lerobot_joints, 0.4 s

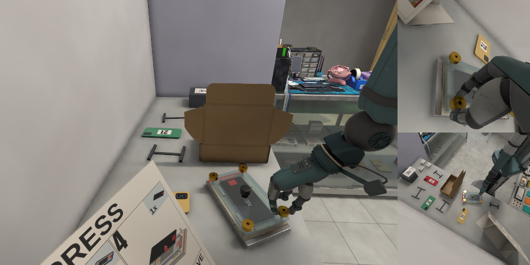R joints -34 33 141 -30 0, 387 241 55, 0 0 -100, 83 56 0, 10, tips 12 30 125, 18 64 126, 6 45 71. Torso joints 722. Base. Camera 291 636 452, 59 -64 -49, -73 -68 1
{"j1.pos": -34.3, "j2.pos": 32.6, "j3.pos": 140.7, "j4.pos": -30.2, "j5.pos": 0.0, "grip.pos": 10, "thumb_x.pos": 11.9, "thumb_y.pos": 29.5, "thumb_z.pos": 124.5, "index_x.pos": 18.1, "index_y.pos": 63.6, "index_z.pos": 126.1, "middle_x.pos": 6.2, "middle_y.pos": 44.9, "middle_z.pos": 70.6, "t1.pos": 721.5, "forward.pos": 0.0, "left.pos": 0.0, "turn_left.pos": 0.0}

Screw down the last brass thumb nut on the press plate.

{"j1.pos": -34.1, "j2.pos": 32.6, "j3.pos": 140.7, "j4.pos": -30.2, "j5.pos": -0.1, "grip.pos": 16, "thumb_x.pos": 16.5, "thumb_y.pos": 24.5, "thumb_z.pos": 124.3, "index_x.pos": 14.5, "index_y.pos": 67.5, "index_z.pos": 125.6, "middle_x.pos": 6.1, "middle_y.pos": 44.8, "middle_z.pos": 70.6, "t1.pos": 721.5, "forward.pos": -0.1, "left.pos": 0.0, "turn_left.pos": 0.0}
